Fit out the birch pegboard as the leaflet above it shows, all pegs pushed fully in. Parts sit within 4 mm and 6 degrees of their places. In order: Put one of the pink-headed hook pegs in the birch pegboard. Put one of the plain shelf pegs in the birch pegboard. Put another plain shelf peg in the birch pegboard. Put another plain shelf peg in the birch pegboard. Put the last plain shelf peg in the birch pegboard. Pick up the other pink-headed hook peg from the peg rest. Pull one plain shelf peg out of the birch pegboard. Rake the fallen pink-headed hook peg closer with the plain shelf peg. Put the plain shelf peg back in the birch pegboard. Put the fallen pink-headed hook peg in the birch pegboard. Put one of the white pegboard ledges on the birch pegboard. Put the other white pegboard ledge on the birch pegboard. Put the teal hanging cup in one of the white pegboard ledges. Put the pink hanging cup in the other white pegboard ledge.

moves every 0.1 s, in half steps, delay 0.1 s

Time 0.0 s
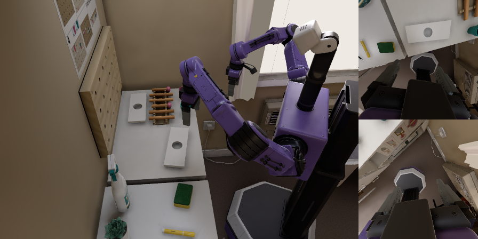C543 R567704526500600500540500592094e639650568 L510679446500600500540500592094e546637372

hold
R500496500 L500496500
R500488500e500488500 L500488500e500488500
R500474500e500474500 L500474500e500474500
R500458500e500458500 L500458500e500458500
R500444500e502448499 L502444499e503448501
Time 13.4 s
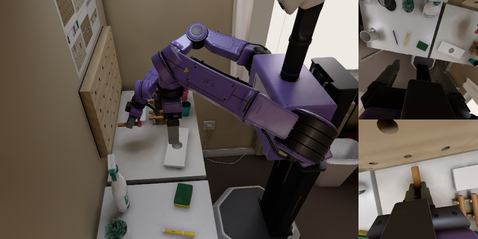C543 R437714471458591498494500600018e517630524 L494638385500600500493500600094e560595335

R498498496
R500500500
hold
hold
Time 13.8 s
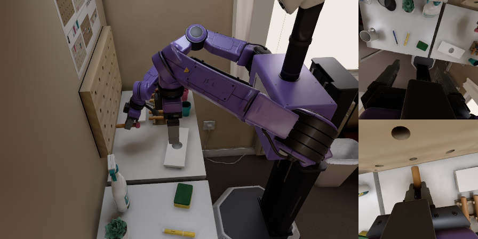C543 R436714469458591497494500600018e516630522 L494638385500600500493500600094e560595335

hold
R490500499
R480500499
R472500499
R472500499
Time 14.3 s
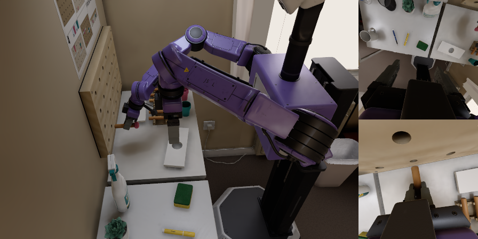C543 R434714469458591498494500600018e516631520 L494638385500600500493500600094e560595335

R474500499
R478500499500498502500
R484498499
hold
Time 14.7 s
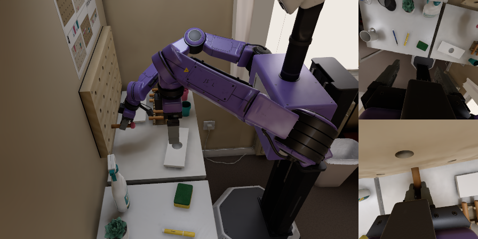C543 R430714469458591497494500600018e515632518 L494638385500600500493500600094e560595335

hold
hold
hold
R490500499
R476500499
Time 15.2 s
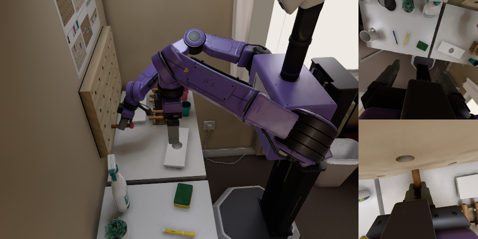C543 R429714469458591497493500600018e514633518 L494638385500600500493500600094e560595335

R466500498
R466500498
R470500498
R476500497
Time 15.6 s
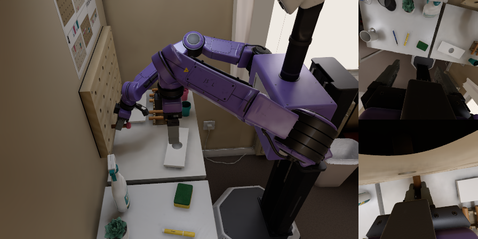C543 R424714468458591497493500600018e513636514 L494638385500600500493500600094e560595335

hold
hold
hold
hold
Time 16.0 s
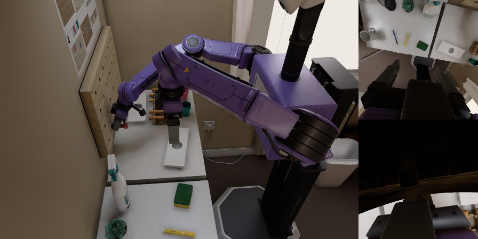C543 R422714468458591497493500600018e512637512 L494638385500600500493500600094e560595335

R496500500500500500519
hold
hold
hold
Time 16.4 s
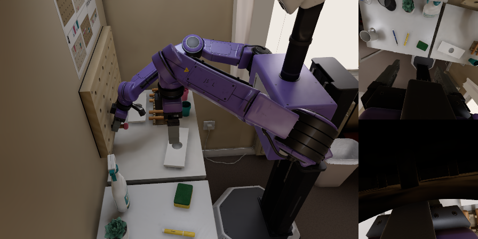C543 R422714468458591497493500600037e512637512 L494638385500600500493500600094e560595335

hold
hold
hold
hold
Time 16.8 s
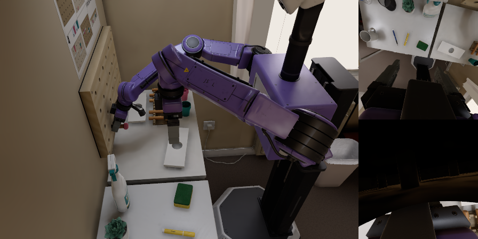C543 R422714468458591497493500600037e512637512 L494638385500600500493500600094e560595335

R502484500
R508466504e505484516
R519446515e514468537
R530436532
R547444559
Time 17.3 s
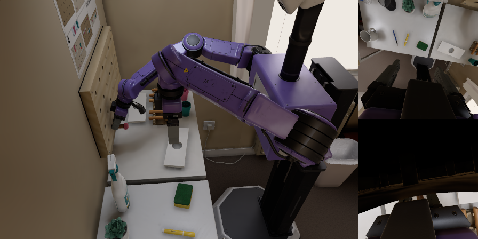C543 R423710469458591497493500600037e513635514 L494638385500600500493500600094e560595335

R562460583
R573488600e556470611
R579510606e560486611
R579530604e563502605
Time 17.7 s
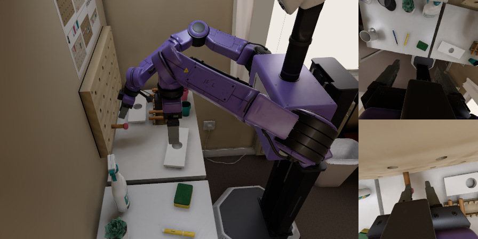C543 R433702482457590497493500600037e523627533 L494638385500600500493500600094e560595335

R579542600e565510598
R579554596e565520590
R579558594e570530586
R577562592
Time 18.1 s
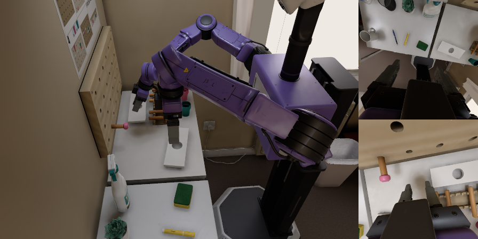C543 R447709499457590497493500600037e534629549 L494638385500600500493500600094e560595335

R577564590
R576566588
R576568586
R568564578
